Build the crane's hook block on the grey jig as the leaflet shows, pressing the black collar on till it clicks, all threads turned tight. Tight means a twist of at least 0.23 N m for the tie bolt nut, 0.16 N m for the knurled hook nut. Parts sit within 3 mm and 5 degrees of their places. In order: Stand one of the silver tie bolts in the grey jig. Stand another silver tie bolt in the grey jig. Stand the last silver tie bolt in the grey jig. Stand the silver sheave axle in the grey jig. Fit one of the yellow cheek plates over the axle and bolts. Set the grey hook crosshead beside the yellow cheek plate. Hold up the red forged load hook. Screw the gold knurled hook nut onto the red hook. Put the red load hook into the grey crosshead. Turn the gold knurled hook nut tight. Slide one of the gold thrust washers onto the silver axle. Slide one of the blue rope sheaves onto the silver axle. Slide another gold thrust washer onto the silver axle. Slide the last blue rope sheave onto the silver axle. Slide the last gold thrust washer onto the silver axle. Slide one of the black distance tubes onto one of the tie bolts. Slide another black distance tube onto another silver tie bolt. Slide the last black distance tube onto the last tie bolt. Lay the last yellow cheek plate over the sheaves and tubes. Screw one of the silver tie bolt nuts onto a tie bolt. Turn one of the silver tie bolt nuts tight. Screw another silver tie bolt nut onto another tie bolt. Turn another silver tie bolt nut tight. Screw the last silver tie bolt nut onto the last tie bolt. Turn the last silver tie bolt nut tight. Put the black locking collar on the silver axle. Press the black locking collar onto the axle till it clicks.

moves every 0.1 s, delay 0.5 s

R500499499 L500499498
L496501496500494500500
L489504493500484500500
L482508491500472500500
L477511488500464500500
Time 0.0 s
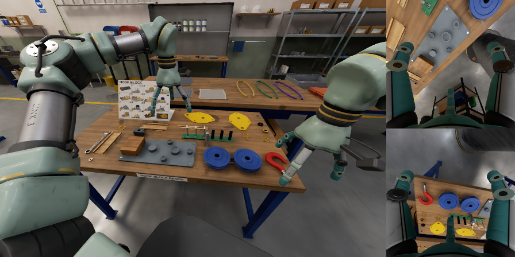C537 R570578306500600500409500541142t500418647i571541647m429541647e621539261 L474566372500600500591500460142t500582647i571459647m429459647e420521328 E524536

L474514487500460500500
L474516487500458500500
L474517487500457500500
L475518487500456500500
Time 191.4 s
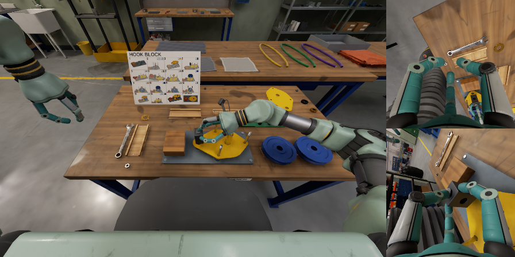C550 R506610332412548500548588500029t500488641i527510645m474510646e616581293 L396582325500600500483500598028t500522646i519489647m481489646e361535265 E500550

hold
R500498498
R498499498500500499500
R497500498
R496500499499500498500
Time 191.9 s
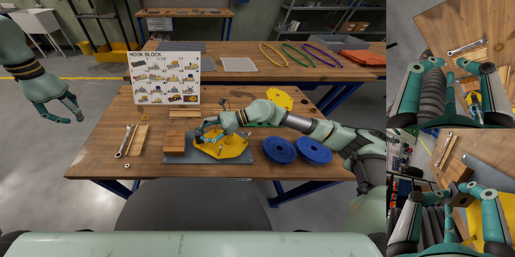C550 R507610333412548499548588500029t500488641i526510645m474510646e616581293 L396582325500600500483500598028t500522646i519489647m481489646e361535265 E500550

R497501499
R498503499
R499504499
R500506499
R501506499
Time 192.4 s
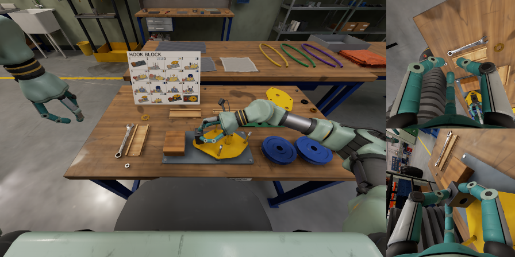C550 R506611332413549499549587500029t500488641i526510645m474510646e616581293 L396582325500600500483500598028t500522646i519489647m481489646e361535265 E500550

R501506499
R501504498e498499502
Re498499502
hold
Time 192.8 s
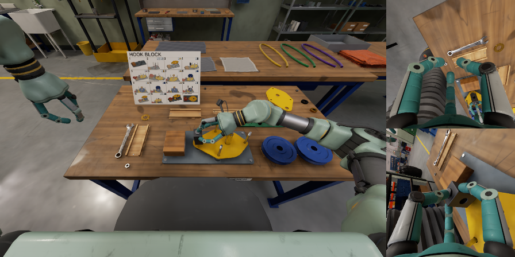C550 R505612332413550499550587499029t500488641i526510645m474510646e615581294 L396582325500600500483500598028t500522646i519489647m481489646e361535265 E500550

hold
hold
R500499499t500501500i471492486m530492486
Rt500501500i499500500m501500500
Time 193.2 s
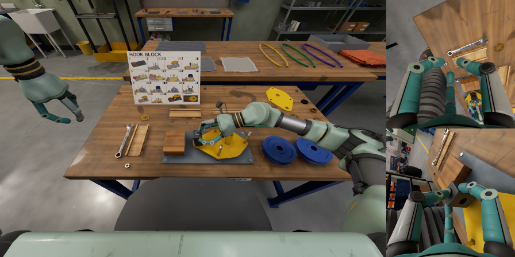C550 R505615333413550499550587499029t500488641i526510645m474510646e615583294 L396582325500600500483500598028t500522646i519489647m481489646e361535265 E500550

Rt500499500i501501500m499501500
Rt500497500i502502500m498501500
R500500499t500496500i502502500m498501500
Rt500486502i505505500m495505500
Rt500479504i509509501m490510500
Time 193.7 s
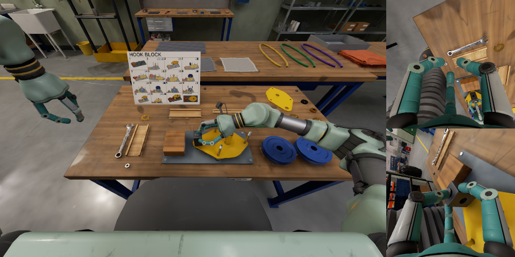C550 R505615333413550499550587499029t500488641i527510645m474510646e615582294 L396582325500600500483500598028t500522646i519489647m481489646e361535265 E500550

Rt500480504i506508501m494508500
Ri502504500m499504500
Rt500494501i499501500
R504493499
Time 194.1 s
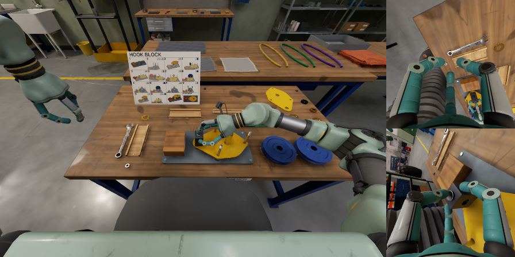C550 R505615333413550499550587499036t500485642i530511646m471511646e615582294 L396582325500600500483500598028t500522646i519489647m481489646e361535265 E500550

R509484499t500498500
R515474499
R518468499
R521466499500503498500
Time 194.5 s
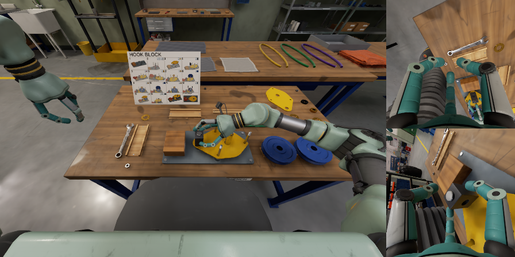C550 R505615333413550499550587499063t500463646i536520647m464520646e615582294 L396582325500600500483500598028t500522646i519489647m481489646e361535265 E500550

R523466500500508494500
R530466503499516490500
R540467506498524485500
R550469509496531482500
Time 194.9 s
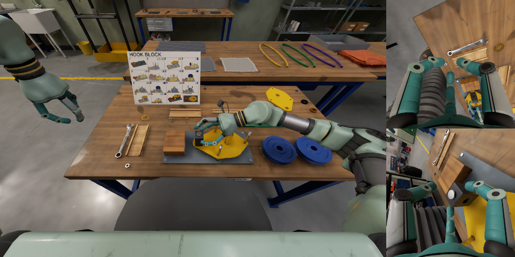C550 R507612333413550499550587499064t500461646i535520647m465520646e616580293 L396582325500600500483500598028t500522646i519489647m481489646e361535265 E500550

R556472510495534481500
R560475510493536481500
R562478509490537481500
R564480506488537482500
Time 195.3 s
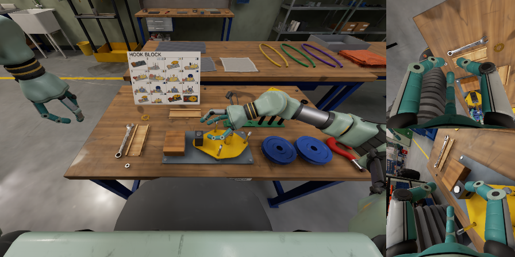C550 R514602333416554505554584495064t500460646i535520647m465520646e621572290 L396582325500600500483500598028t500522646i519489647m481489646e361535265 E500550

R565482502486537482500
R565483498485537484500
R565484494484537485500e503473490
R565485490482537487500e503476490
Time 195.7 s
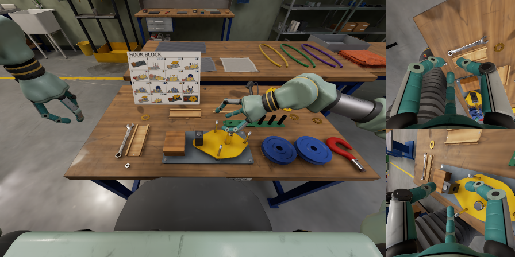C550 R531594337434570528564572472064t500460646i535520647m465520646e629559283 L396582325500600500483500598028t500522646i519489647m481489646e361535265 E500550

R564486486481537489500e502477490
R564488483479537491500
R563489479478536493500
R562491478478535495500
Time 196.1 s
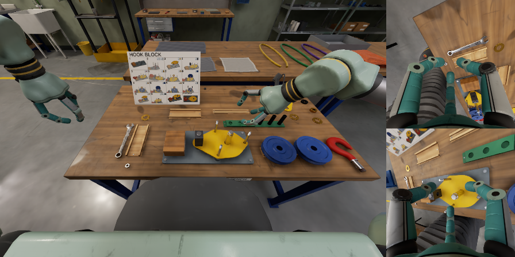C550 R551589339462584538558554438064t500460646i535520647m465520646e631550278 L396582326500600500483500598028t500522646i519489647m481489646e361535265 E500550

R560492477479534497500
R554494479481531499500
R545495483484526500500
R532496488488518501500
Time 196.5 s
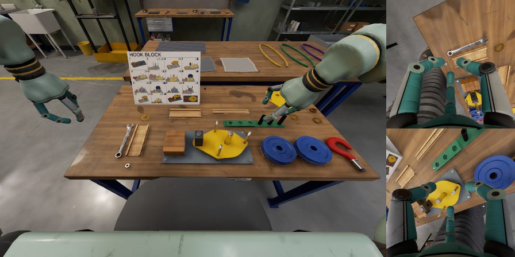C550 R572585336488594531532533411064t500460646i535520647m465520646e633543274 L396582326500600500483500598028t500522646i519489647m481489646e361535265 E500550

hold
R508498497497505500500
hold
R500499499
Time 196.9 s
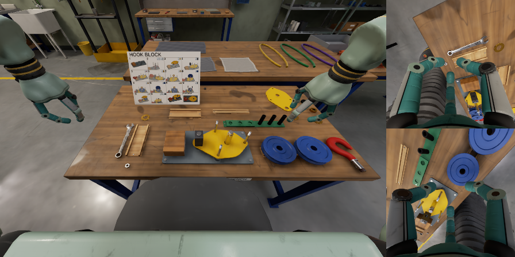C550 R592582329500599511497511401064t500460646i535520647m465520646e635540269 L396582326500600500483500598028t500522646i519489647m481489646e361535265 E500550

hold
hold
B500497500
B500491500
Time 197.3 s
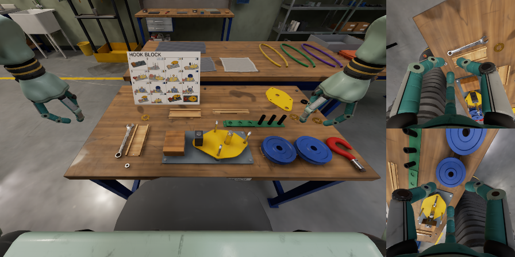C550 R600582326499600500481500402064t500460646i535520647m465520646e635540267 L396582326500600500483500598028t500522646i519489647m481489646e361535265 E500550

B500483500
B500476500
B500470500
B500464500
